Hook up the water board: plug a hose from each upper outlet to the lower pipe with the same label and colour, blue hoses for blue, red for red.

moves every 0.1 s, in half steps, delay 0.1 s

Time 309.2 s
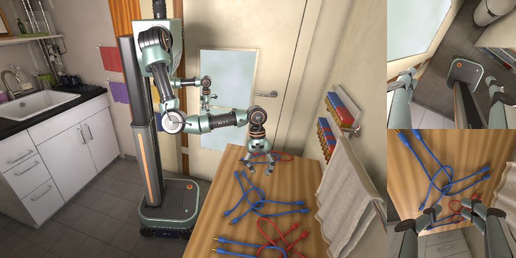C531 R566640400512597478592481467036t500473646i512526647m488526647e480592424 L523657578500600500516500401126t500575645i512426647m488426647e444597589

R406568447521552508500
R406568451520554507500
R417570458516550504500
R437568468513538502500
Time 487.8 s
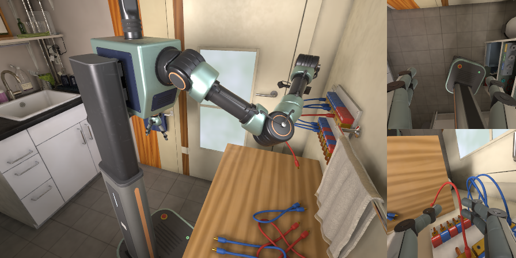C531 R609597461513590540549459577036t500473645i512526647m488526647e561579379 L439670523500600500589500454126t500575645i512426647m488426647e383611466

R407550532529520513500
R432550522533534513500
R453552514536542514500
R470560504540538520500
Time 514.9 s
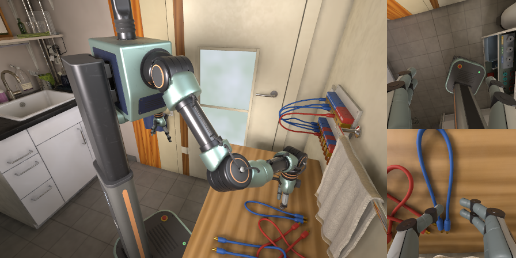C531 R593673389503600498535500594029t500477645i512523646m488523646e525594352 L446670519500600500581500442126t500575645i512426647m488426647e383611471

R496534500
R500524500i500502500
R504514500
R512506500
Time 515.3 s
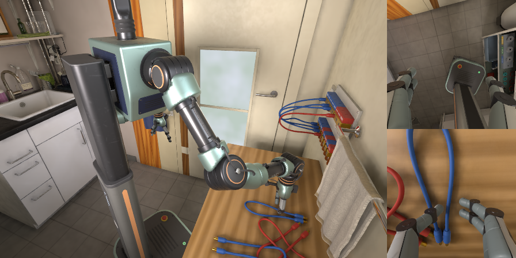C531 R592680390503600498535500594029t500476645i512523647m488522646e523598356 L446670520500600500581500442126t500575645i512426647m488426647e383611471

R521500499502498499500
R527498498500496500500
R533498497500496500500
R533498497500496500500
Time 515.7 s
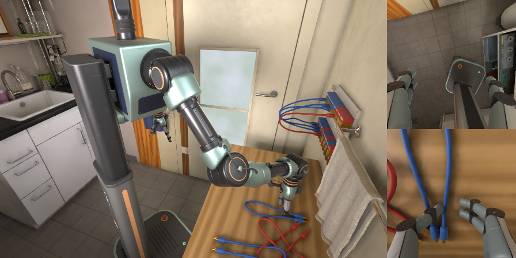C531 R598680389503600499533500594030t500476645i512523646m488522646e527598360 L446670519500600500581500442126t500575645i512426647m488426647e383611471

R534498494499494498500
R532496491499494498500
R529496490
R526496489
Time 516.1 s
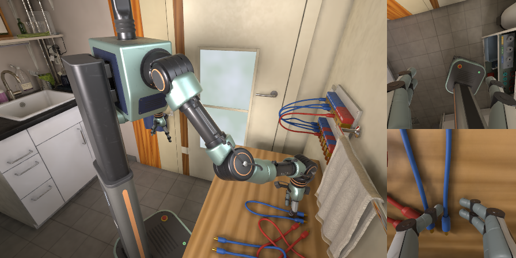C531 R604680388503600499530500595030t500476645i512523646m488522646e530597364 L446670520500600500581500442126t500575645i512426647m488426647e383611471

R523498491
R518498494
R510496497
hold
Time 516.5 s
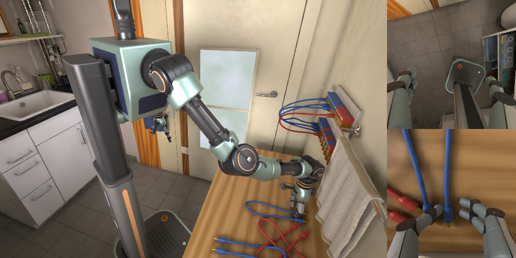C531 R609680386503600499530500595030t500476645i512523646m488522646e534596368 L446670519500600500581500442126t500575645i512426647m488426647e383611471

hold
hold
R502502492500498496500t500504500i500496500m500496500
R506504487498494492500
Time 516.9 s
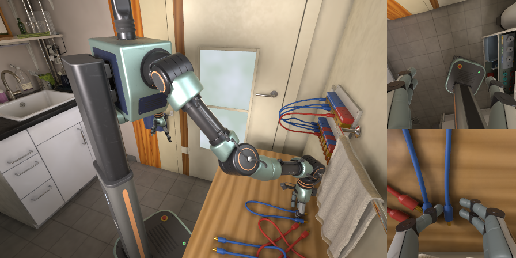C531 R609680386504600499530500595030t500476645i512523646m488522646e535596368 L446670519500600500581500442126t500575645i512426647m488426647e383611471

R505504488t500504500i500496500m500496500
Rt500504500i500496500m500496500
Rt500504500m500496500
Rt500504500m500496500
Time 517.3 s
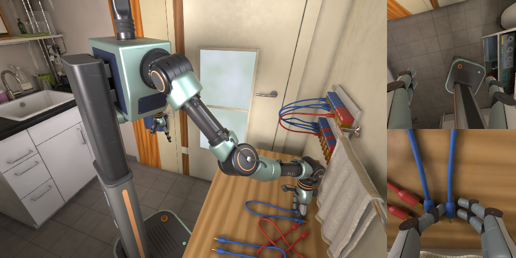C531 R611681385507600498527500596021t500481645i512520646m488517646e534596367 L446671520500600500581500442126t500575645i512426647m488426647e383611471

Rt500504500i500496500m500496500
Rt500499500m500499500
Ri500497501m500501500
Ri500497501
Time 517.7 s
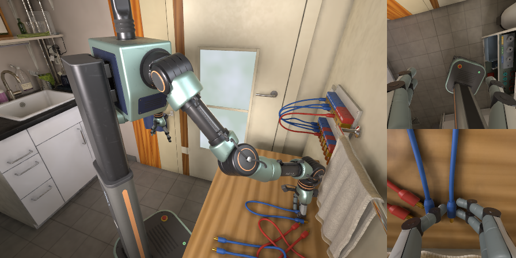C531 R611681384507600498527500596017t500482645i512517646m488516647e534596367 L446670520500600500581500442126t500575645i512426647m488426647e383611471

Ri500497501
Ri500496500
Ri500495500
hold
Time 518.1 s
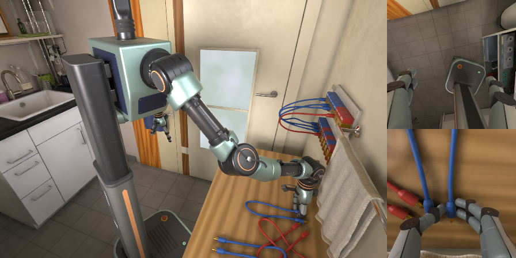C531 R611681385507600498527500596017t500481645i512514646m488516647e534596367 L446671520500600500581500442126t500575645i512426647m488426647e383611471

Ri500496500
Rt500506498i500496498m500495498
Rt500513495i500491496m500490496
R496502498t500509497i500495498m500494498
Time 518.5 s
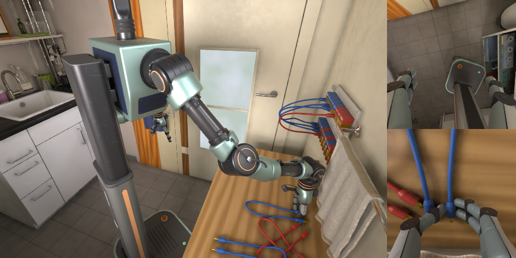C531 R611681385507600498527500596014t500483645i512513646m488515646e534596367 L446671520500600500581500442126t500575645i512426647m488426647e383611471

R496498498t500501499i500502500m500501500
R495498499t500496501i500506501m500505501
R493496500t500496501i500507501m500506501
R492498502t500496501i500507501m500505501
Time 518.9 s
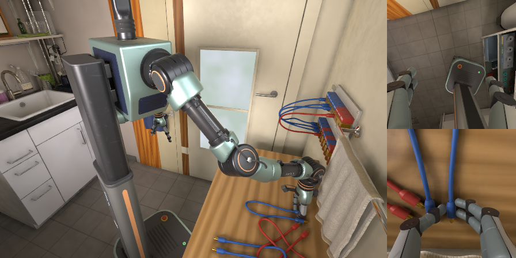C531 R610681384507600498527500596019t500481645i512516646m488517646e534596366 L447670519500600500581500442126t500575645i512426647m488426647e383611471

R494500501i500506501m500502500
Rt500499500
R496500500
hold
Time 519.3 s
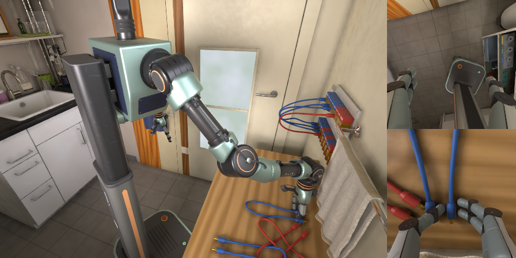C531 R610681384507600498527500596023t500479645i512519646m488519646e533596366 L446670519500600500581500442126t500575645i512426647m488426647e383611471

hold
R498502501500502500500t500504500i500499501m500497500
R498502501500504500500t500505500i500497501m500496500
R498502501500504500500i500497501
Rt500505500i500496500m500496500
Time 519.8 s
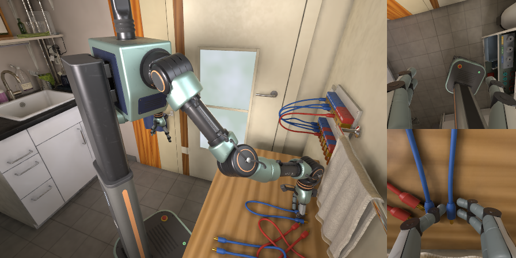C531 R610681385507600498529500596018t500482645i512517646m488517646e534596366 L446670520500600500581500442126t500575645i512426647m488426647e383611471

Rt500501500i500496500m500496500
Rt500499500i500496500m500501500
Rt500499500i500496501m500501500
Ri500496501
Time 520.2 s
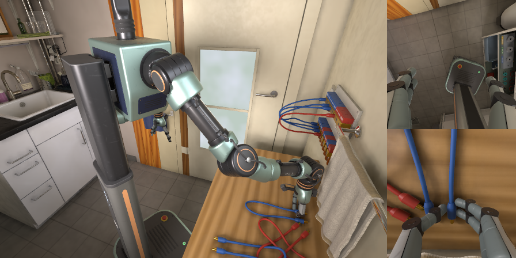C531 R610681385507600498529500596015t500483646i512514646m488516647e534596367 L446670520500600500581500442126t500575645i512426647m488426647e383611471

Ri500496500
R497504495t500507497i500496498m500495498
Rt500521490i500485493m500484493
Rt500532481i500476488m500475488
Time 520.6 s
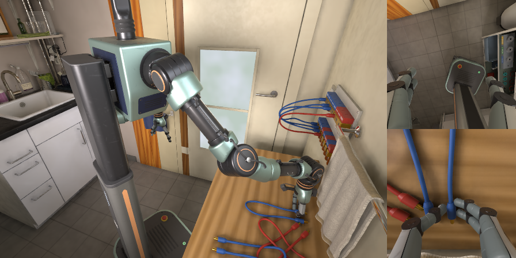C531 R610681385507600498529500596013t500484645i512513646m488515646e534596367 L446671520500600500581500442126t500575645i512426647m488426647e383611471

Rt500533479i500473486m500473487
hold
hold
R496496498
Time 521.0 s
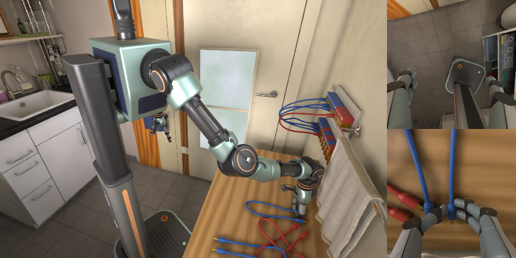C531 R610681385507600498529500596010t500487644i512512646m488514646e534596367 L446670520500600500581500442126t500575645i512426647m488426647e383611471

R496488498
R493472500
R488452503
R490422499501504497500
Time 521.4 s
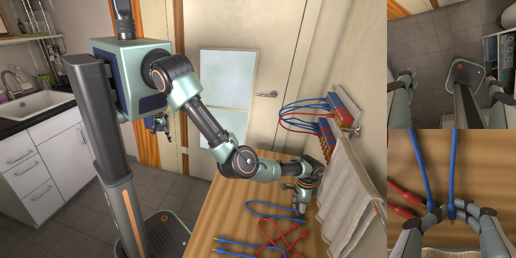C531 R609676385507600498529500596009t500487644i512512646m488514646e532595362 L447670519500600500581500442126t500575645i512426647m488426647e383611471

R497400495501506495500
R493380500501506495500
R480370510
R469366518498500501500
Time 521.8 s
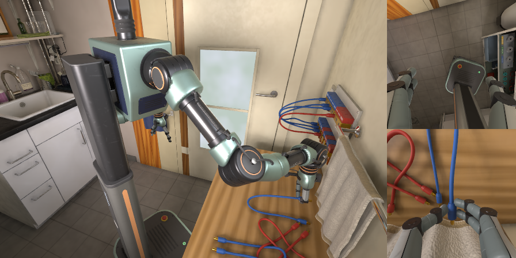C531 R608657385510599498533499594009t500487643i512512646m488514646e532588351 L446670519500600500581500442126t500575645i512426647m488426647e383611471

R465370523496500505500
R471366522491502505500
R479368519491506505500
R472372528493508504500
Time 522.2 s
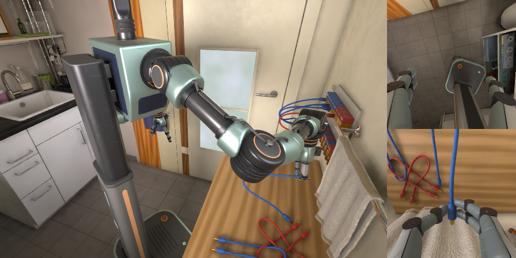C531 R602627389508599493534504594009t500487643i512512646m488514646e539567340 L446670519500600500581500442126t500575645i512426647m488426647e383611471

R457386542497512507500
R450402553504516507500
R452422556511522507500
R458440551513522506500
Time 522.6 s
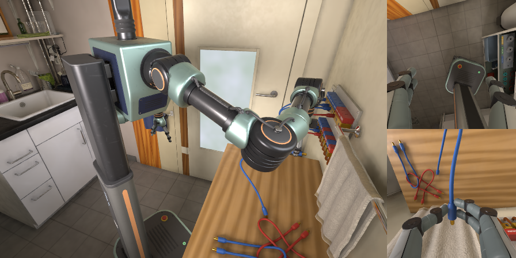C531 R593607399503600494544504590009t500487643i512512646m488514646e543562341 L446670520500600500581500442126t500575645i512426647m488426647e383611471

R465458539511518507500
R478478522508510505500
hold
hold
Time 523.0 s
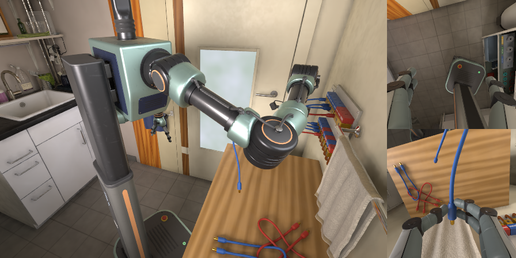C531 R589601405500600499552500586009t500487643i512512646m488514646e544563343 L446670520500600500581500442126t500575645i512426647m488426647e383611471

hold
hold
hold
hold
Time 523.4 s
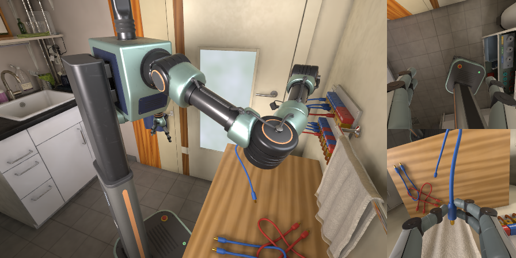C531 R589601405500600500551500586009t500487643i512512646m488514646e544563343 L446670519500600500581500442126t500575645i512426647m488426647e383611471

hold
hold
hold
hold
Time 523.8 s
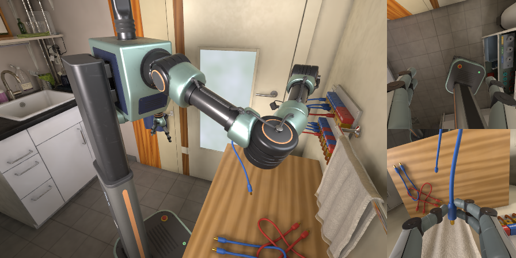C531 R589601405500600500551500586009t500487643i512512646m488514646e544563343 L446670519500600500581500442126t500575645i512426647m488426647e383611471

B501500501
B508500508
B520501522
B536503539
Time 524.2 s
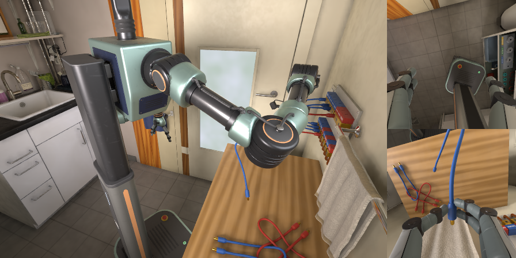C531 R591601410501600500549499587009t500487643i512512646m488514646e548563348 L446670521500600501583500444126t500575645i512426647m488426647e385611472

B548505552
B559506563
B562507567
B563507568
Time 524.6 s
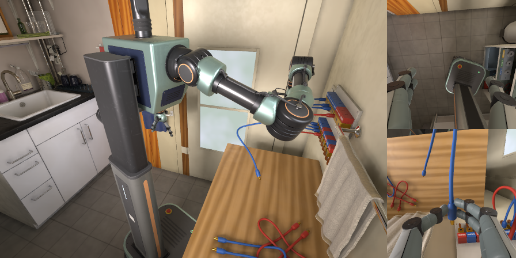C531 R608602454500600500534500594009t500487643i512512646m488514646e575563385 L446670539500600500591500458126t500575645i512426647m488426647e393611480

B557506563
B550505555
B538504543
B525502528
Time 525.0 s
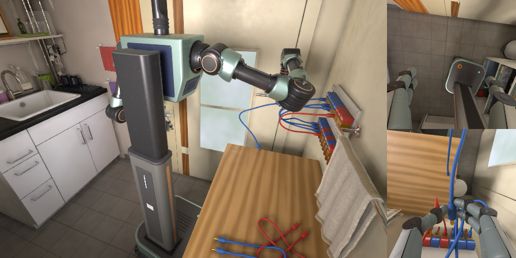C531 R615602498500600499518501598009t500487643i512512646m488514646e595562423 L442671556500600500596500473126t500575645i512426647m488426647e399611487

hold
hold
hold
hold
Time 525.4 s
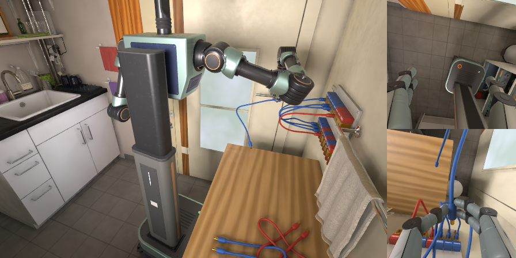C531 R615601503500600499516500599009t500487643i512512646m488514646e597561428 L441670557500600500597500475126t500575645i512426647m488426647e400611488

hold
hold
hold
hold
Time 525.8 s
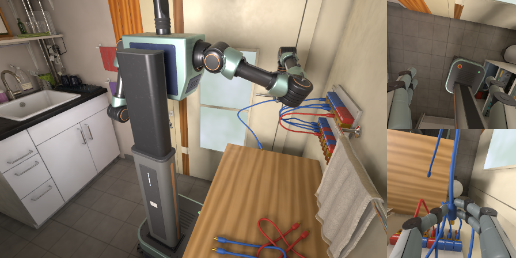C531 R616602502500600500516500599009t500487643i512512646m488514646e596563428 L441671557500600500597500475126t500575645i512426647m488426647e400611488

hold
hold
hold
hold
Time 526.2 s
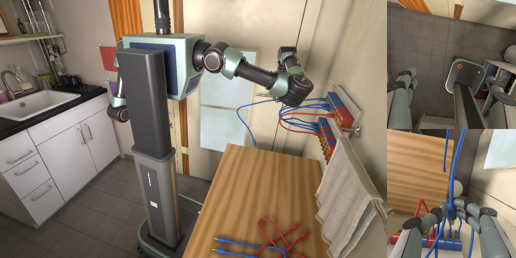C531 R616601502500600500516500599009t500487643i512512646m488514646e596563428 L441670557500600500597500475126t500575645i512426647m488426647e400611488

hold
hold
hold
hold
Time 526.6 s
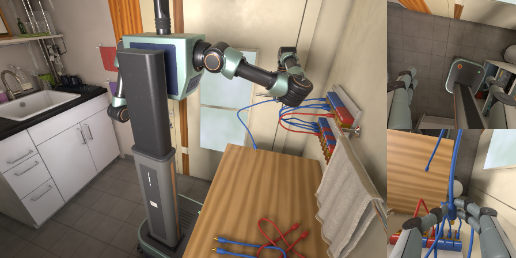C531 R616601502500600500516500599009t500487643i512512646m488514646e596563428 L441670557500600500597500475126t500575645i512426647m488426647e400611489

hold
hold
hold
hold
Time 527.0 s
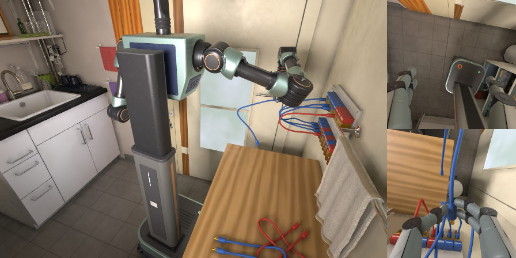C531 R616601502500600500516500599009t500487643i512512646m488514646e596563428 L441670557500600500597500475126t500575645i512426647m488426647e400611489

hold
hold
hold
hold
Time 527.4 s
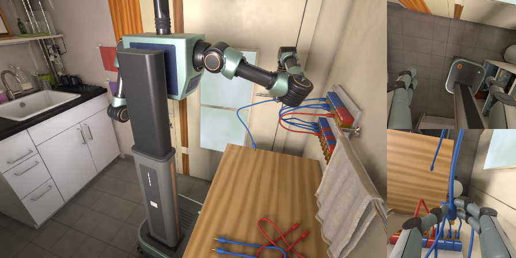C531 R616601502500600500516500599009t500487643i512512646m488514646e596563428 L441670557500600500597500475126t500575645i512426647m488426647e400611489

R519490500503502501500
R542484501505504501500
R567476500510508501500
R584472497512512500500
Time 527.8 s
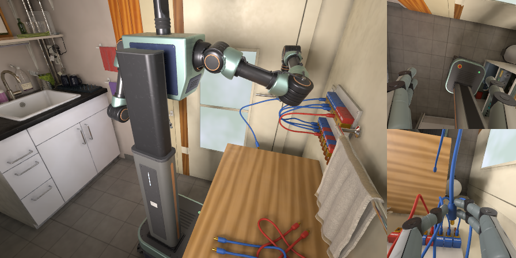C531 R622600503499600502518498598009t500487643i512512646m488514646e597562429 L441670557500600500597500475126t500575645i512426647m488426647e400611489

R593462489510516497500
R597458480506518494500
R597472471503516493500
R592492466500512496500
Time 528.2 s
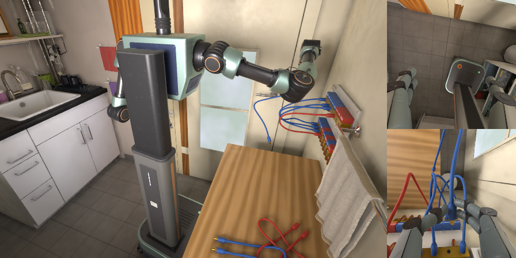C531 R642593500502600508529492595009t500487643i512512646m488514646e599560432 L441670557500600500597500475126t500575645i512426647m488426647e400611489

R578514467
R563526472497504499500
R546530475497502499500
R531526482497500499500
